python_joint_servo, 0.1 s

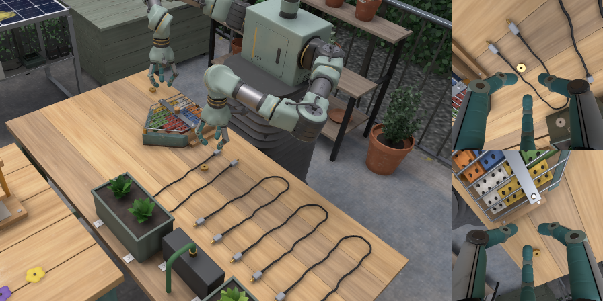R joints 111 64 -110 130 -111 91 -83, 387 -270 122, 7 11 -99, 50 -86 -6, 38, tips 0 -27 147, 24 13 147, -23 13 146. L joints 90 33 -79 104 -132 126 114, 483 138 150, 0 0 -100, 6 100 0, 38, tips 0 27 147, 23 -14 146, -23 -14 147. Torso joints 286. Base. Camera 1223 887 1053, -55 -51 -67, -73 68 8
right.servo_j([1.932, 1.112, -1.914, 2.266, -1.944, 1.580, -1.442])
right.gripper.move(0.038)
right.move_thumb(0.000, -0.027, 0.147)
right.move_index(0.024, 0.013, 0.147)
right.move_middle(-0.023, 0.013, 0.146)
left.servo_j([1.568, 0.567, -1.377, 1.812, -2.301, 2.192, 1.985])
left.gripper.move(0.038)
left.move_thumb(0.000, 0.027, 0.147)
left.move_index(0.023, -0.014, 0.146)
left.move_middle(-0.023, -0.014, 0.147)
torso.move(0.286)
base.move(0.000, 0.000, 0.000)

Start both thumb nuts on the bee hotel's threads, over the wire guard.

right.servo_j([2.014, 1.227, -2.037, 2.225, -1.966, 1.671, -2.164])
right.move_middle(-0.023, 0.014, 0.146)
left.gripper.move(0.039)
left.move_middle(-0.024, -0.014, 0.146)
